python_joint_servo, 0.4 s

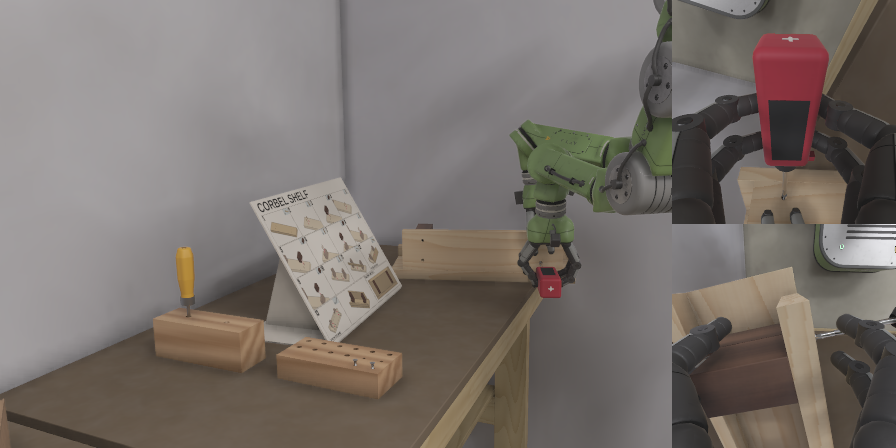R joints 24 -23 52 70 124 134 12, 363 -353 92, -16 -4 -99, -5 100 -3, 88, tips 18 -52 147, 18 52 146, -18 52 147, -18 -68 143. L joints -54 2 16 79 152 106 36, 324 -174 53, 3 -19 -98, 97 26 -2, 34, tips 19 28 142, 18 -22 141, -18 -22 139, -18 28 144. Torso joints 829. Base. Camera 102 1188 420, 47 -87 -17, -88 -47 -4
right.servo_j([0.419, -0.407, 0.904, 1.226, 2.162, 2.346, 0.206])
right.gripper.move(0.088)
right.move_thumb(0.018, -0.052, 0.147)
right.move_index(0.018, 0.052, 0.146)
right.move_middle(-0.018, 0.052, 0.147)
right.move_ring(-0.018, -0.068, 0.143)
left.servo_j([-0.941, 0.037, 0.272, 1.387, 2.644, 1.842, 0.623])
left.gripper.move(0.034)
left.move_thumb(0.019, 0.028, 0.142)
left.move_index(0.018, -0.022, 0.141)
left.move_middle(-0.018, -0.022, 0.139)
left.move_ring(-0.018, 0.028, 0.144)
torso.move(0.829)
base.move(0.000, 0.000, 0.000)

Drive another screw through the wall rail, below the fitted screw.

right.servo_j([0.407, -0.413, 0.896, 1.219, 2.176, 2.357, 0.203])
right.gripper.move(0.089)
right.move_ring(-0.018, -0.012, 0.141)
left.servo_j([-0.954, 0.063, 0.272, 1.370, 2.637, 1.829, 0.636])
left.gripper.move(0.019)
left.move_thumb(0.019, -0.025, 0.107)
left.move_index(0.018, 0.037, 0.089)
left.move_middle(-0.018, 0.036, 0.094)
left.move_ring(-0.018, -0.038, 0.084)
